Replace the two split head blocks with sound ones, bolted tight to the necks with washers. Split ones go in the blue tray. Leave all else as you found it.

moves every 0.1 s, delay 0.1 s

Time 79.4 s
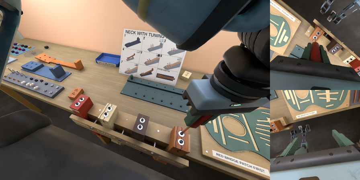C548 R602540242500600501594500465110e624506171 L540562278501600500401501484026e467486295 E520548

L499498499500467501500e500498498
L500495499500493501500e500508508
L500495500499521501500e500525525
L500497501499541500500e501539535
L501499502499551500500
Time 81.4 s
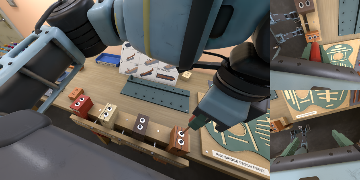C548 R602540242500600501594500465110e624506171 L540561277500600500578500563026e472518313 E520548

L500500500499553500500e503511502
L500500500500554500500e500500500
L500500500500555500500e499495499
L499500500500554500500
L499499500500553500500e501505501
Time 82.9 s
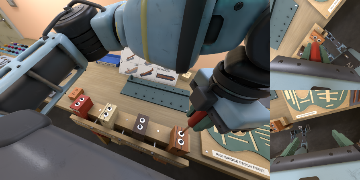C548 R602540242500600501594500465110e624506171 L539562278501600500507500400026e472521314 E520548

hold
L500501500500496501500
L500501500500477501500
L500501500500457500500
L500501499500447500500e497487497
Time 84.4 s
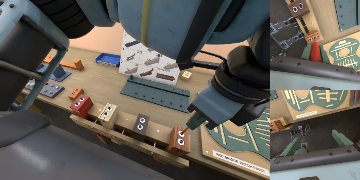C548 R602540242500600501594500465110e624505171 L540562277500600501578499563026e469504308 E520548

L500501500500445500500e498482489
L500501500500446500500
L500501500500446500500e499483487
L500501499500446500500
L500501499500445500500e500481484
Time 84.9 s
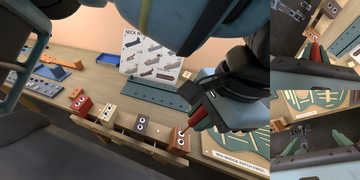C548 R602540242500600501594500465110e624506171 L540562278500600500488500599026e467495302 E520548

L500501499500446500500
L500501499500445500500
L500501499500446500500e500491490
L500501499500448500500e500498498
L499501500500448500500e500503504
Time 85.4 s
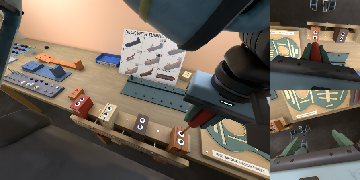C548 R602540242500600501594500465110e625506171 L540562278500600501409500541026e467486294 E520548

L499501500500448500500e499503504
L499501500500448500500e499500500
L499501499500449500500
L499499499500468500500
L500496499500493501500e500506506
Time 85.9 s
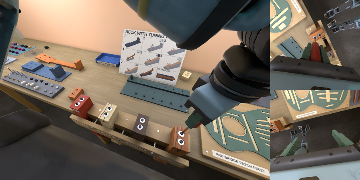C548 R602540242500600501594500465110e624506171 L540562278501600500415501448026e466485294 E520548

L500495499499520501500e500527527
L500497500499541500500e501539536
L500499502499551500500
L501499501500553500500
L501499500500554500500
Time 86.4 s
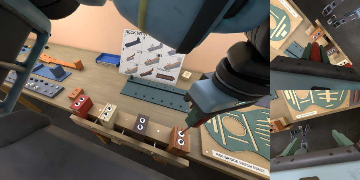C548 R602540242500600501594500465110e625506171 L540561278500600500401500487026e467497304 E520548

L501500500500554500500e503516509
L501500500500553500500
L501500500499553500500
L500500499499553501500e503513505
L500500499500552501500e502506502
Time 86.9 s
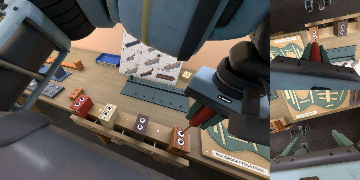C548 R602540242500600501594500465110e625506171 L540561278500600500436500577026e469508310 E520548

L500500499500552500500
L500500499500553500500e503511504
L500501500500553500500
L500499500500553500500
L500500499499554501500e503514504
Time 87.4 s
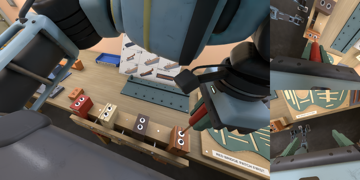C548 R602540242500600501594500465110e624506171 L540561278500600500528500596026e471513312 E520548

L500500499500554501500
L499500500500554500500
L499499500499554500500e501510503
L499500500499554500500
L500500500500554500500e503508501
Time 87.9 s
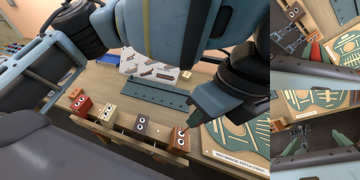C548 R602540242500600501594500465110e624505171 L540560277500600500596500527026e472520313 E520548

L500500500500554500500e500500500
L500500500500553500500e498497500
L499500501500554500500
L499500501499554500500e500500500
L500499500499554500500e500496499
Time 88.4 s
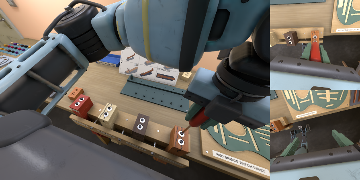C548 R602540242500600501594500465110e624505171 L539560277500600500575500434026e473522314 E520548

L500500501500553500500
L500501500500540500500e500504501
L500503500500518500500
L500503500e498493499
L500503500500500500500e498493499
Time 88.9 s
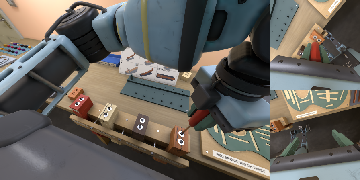C548 R602540242500600501594500465110e624505171 L539561277500600500508500400026e473523314 E520548

L500502500e499495499
Le498497500
hold
hold
L500501500500497500500
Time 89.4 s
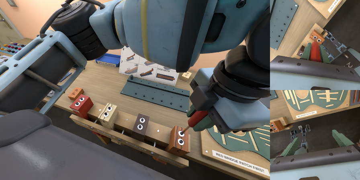C548 R602540242500600501594500465110e624506171 L539562278501600500507500400026e472520314 E520548

L500501500500478500500
L500501500500458500500
L500501499500448500500e496486497
L500501499500447500500
L500501499500447501500
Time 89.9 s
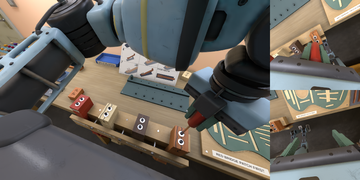C548 R602540242500600501594500465110e625506171 L539562278501600500555499417026e471517313 E520548

L500501499500447501500e498486495
L500501499500447500500
L500501499500447500500
L501501499500447500500e499485493
L501501499500447501500
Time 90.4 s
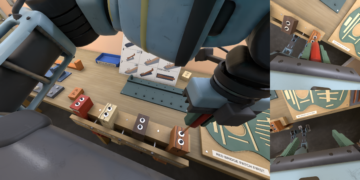C548 R602540242500600501594500465110e625506171 L540562278501600500600499501026e469510311 E520548

L501501499500447500500e498484492
L500501499500447500500
L500501499500447500500e497483491
L500501499500447500500
L500501499500448500500e498483489
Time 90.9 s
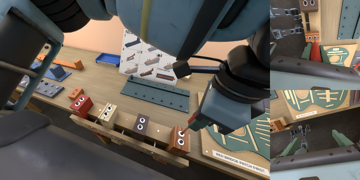C548 R602540242500600501594500465110e625506171 L540562278500600501554499584026e468501306 E520548

L500501500500448500500
L500501500500447500500e499483487
L500501500500447500500
L500501500500448500500
L500501500500449500500e499492493
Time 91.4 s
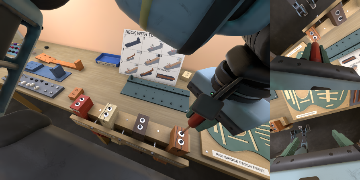C548 R602540242500600501594500465110e625506171 L540562278500600501459500591026e467492300 E520548

L500501500500450500500e500499498
L500501500500450500500e499501501
L499501500500450500500e499501501
L499501499500450500500e499502503
L499501499500450500500e500500500
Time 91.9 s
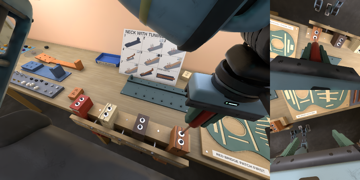C548 R602540242500600501594500465110e624506171 L540562278500600500402500520026e467489297 E520548

L499501499500450500500e500499499
L499501499500449500500
L499501499500448500500
L499501499500461501500
L500501499500482501500
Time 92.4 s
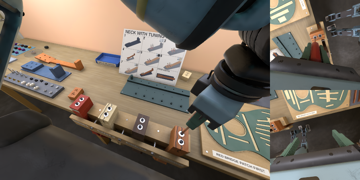C548 R602540242500600501594500465110e624506171 L540562278501600500427501432026e466486295 E520548

hold
L499501499499500500500
hold
hold
L500498499499504501500
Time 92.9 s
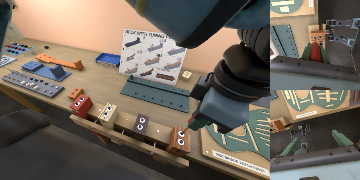C548 R602540242500600501594500465110e624506171 L539562278501600501439501421026e466485293 E520548

L500495499499510501500e500508509
L500493499499521501500e500521522
L500495499499533500500e500526525
L500498501500540500500e501521518
L500499500500542500500
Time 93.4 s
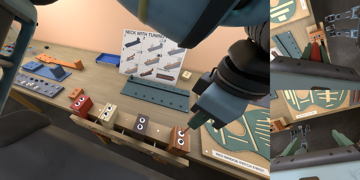C548 R602540242500600501594500465110e625506171 L539560278500600499418500442026e466492300 E520548

L500500498500542500500
L500500498500542500500e502512508
L500500499500542500500
L500500498500542500500
L500500498500542500500e504513506
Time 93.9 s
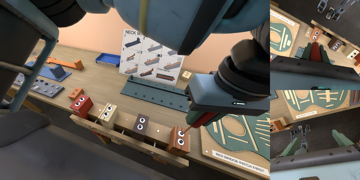C548 R602540242500600501594500465110e624506171 L539560277500600500402500518026e468500306 E520548

L500500498499542500500
L500500498499542501500
L499500499500542500500e503510504
L499500498500542500500e501505502
L499500498500542500500e502505502
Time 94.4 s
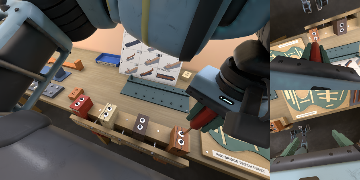C548 R602540242500600501594500465110e624506171 L539560276500600500444500583026e469507309 E520548

L500499498500542500500
L500500498500542500500e504510503
L500501498500542501500
L499500498500542501500
L499499498499542500500e502509503
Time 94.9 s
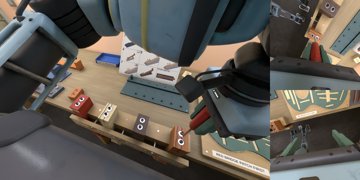C548 R602540242500600501594500465110e624506171 L539560275500600500519500598026e471512311 E520548

L499500498499542500500
L499500499500542500500
L499500498500542500500
L499499498500542500500e503510502
L499500498500542500500e502506501
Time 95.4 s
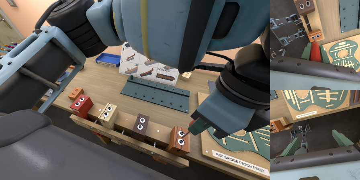C548 R602540242500600501594500465110e624506171 L538560274500600500583500556026e472518313 E520548

L499500498500542500500e499496499
L499500498500542501500e500497499
L499499499500542500500
L499500499499542500500e500503501
L499500499499542501500e500500500
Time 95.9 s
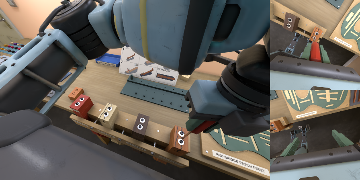C548 R602540242500600501594500465110e624506171 L538560273500600500598500480026e473520313 E520548

L499500499500542500500e498494499
L499500498500542500500e498494499
L499499499500543500500
L500499499499542500500e500503501
L499500499499542500500e499496499
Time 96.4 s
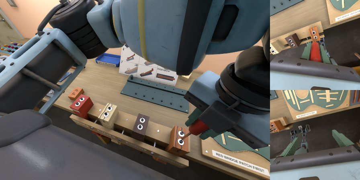C548 R602540242500600501594500465110e625506171 L537560272500600500554500416026e473519313 E520548

L499500499500542500500
L500500499500542500500e502506501
L500503499500531500500
L500506500500514500500
L500507500
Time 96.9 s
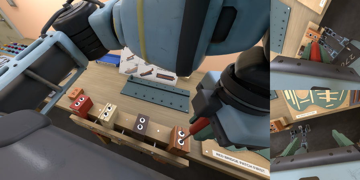C548 R602540242500600501594500465110e624506171 L537560272500600500485500401026e473521313 E520548

L500506500
L500504500500486500500
L500503500501464500500
L500503500501449500500e495486498
L500501500500445500500
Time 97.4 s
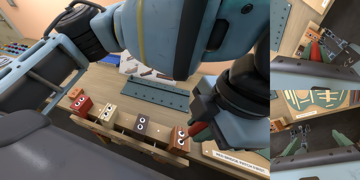C548 R602540242500600501594500465110e624506171 L537562271500600500506500400026e473521313 E520548

L500501500500444500500
L500501499501444500500e497483495
L500501499500459500500
L500501500500482501500
L500501500500496501500
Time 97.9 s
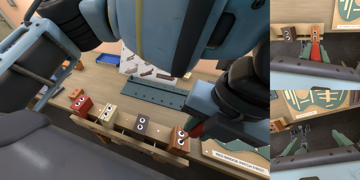C548 R602540242500600501594500465110e625506171 L537563271501600500585500447026e471513312 E520548

hold
L500501500500500500500
L500501500500487500500
L500501500500466500500e497490497
L500501500500452500500
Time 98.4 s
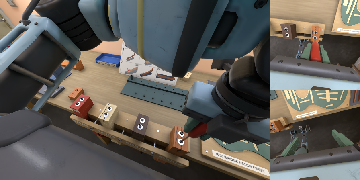C548 R602540242500600501594500465110e625506171 L537563271500600500590500457026e471513311 E520548

L500501499500448500500e497484493
L500501499500447500500
L501501499500447500500e498484492
L501501499500448500500
L501501500500447500500e498482490
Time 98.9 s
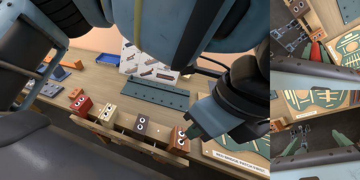C548 R602540242500600501594500465110e624506171 L537562271501600500587499549026e469504308 E520548

L500501500500447500500
L500501500500447500500e497481488
L500501500500448500500
L500501499500448500500e499482485
L500501499500448500500
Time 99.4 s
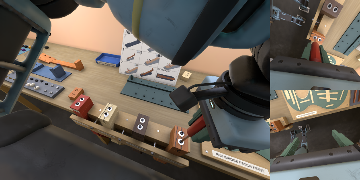C548 R602540242500600501594500465110e625506171 L538563272500600500507500600026e467495302 E520548

L500501500500449500500e500491492
L500501500500450500500e501500500
L500501500500450500500
L500501500500449500500e500500500
L500501500501450500500e500503503
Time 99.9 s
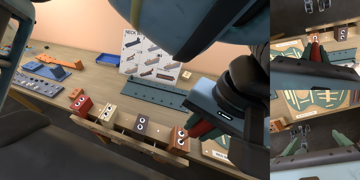C548 R602540242500600501594500465110e625506171 L538562272500600500423500563026e467489298 E520548

L499501500500450500500e499500500
L499501500500450500500e499500500
L499501500500450500500
L499501499501449500500
L499500499501456500500
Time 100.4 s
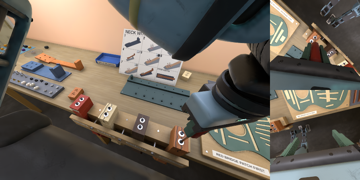C548 R602540242500600501594500465110e624506171 L537562272500600500403500475026e466489297 E520548

L499497499500479501500e500499499
L500495500500506501500e501516516
L500496500499532501500e502528526
L500498501499548500500
L501499501499553500500
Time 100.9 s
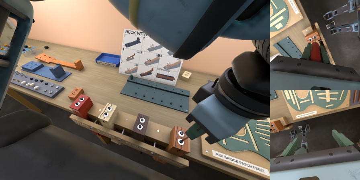C548 R602540242500600501594500465110e624506171 L537561272500600500409500458026e466491300 E520548

L501499500500553500500
L501500500500553500500e505518510
L500500500500554500500
L500500500500554500500e505517508
L500500500500553501500
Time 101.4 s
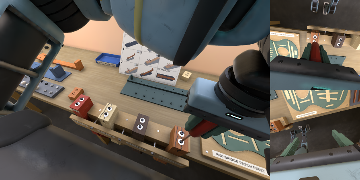C548 R602540242500600501594500465110e624506171 L537561272500600500416500554026e468503307 E520548

L501500499500552501500e505514505
L501500499499552500500e503509503
L500500499499552500500
L500500500500553500500e503513505
L500500500500554500500
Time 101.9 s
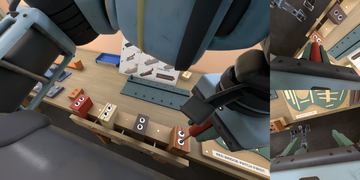C548 R602540242500600501594500465110e624506171 L538561272500600500499500600026e470510310 E520548

L500500499500554501500e504514504
L499501499500554501500
L500500500500553500500e503512503
L499500500499553500500
L499500500500554500500
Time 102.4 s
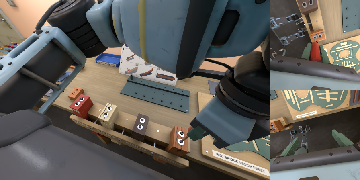C548 R602540242500600501594500465110e624506171 L537561271500600500584500555026e473518312 E520548

L500500500500554500500e504513502
L500500500500554501500e500500500
L499499500500553501500e499495499
L499499500499554500500
L499500500499554500500e498500501
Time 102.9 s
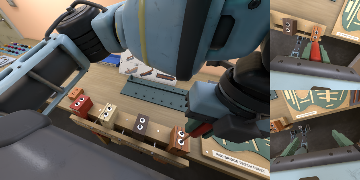C548 R602540242500600501594500465110e624506171 L537561271500600500591500458026e474522313 E520548

L500501501500554500500e498496500
L500500501500554500500
L500501500500549500500e503509501
L500502500500529500500e501502500
L500504500500510500500e498497500
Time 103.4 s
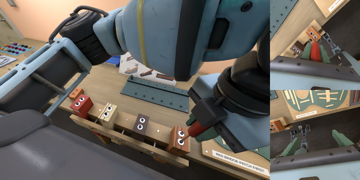C548 R602540242500600501594500465110e624506171 L537561272500600500516500401026e474524314 E520548

L500505501e496493500
L500506501e497495500
Le499498500
hold
hold
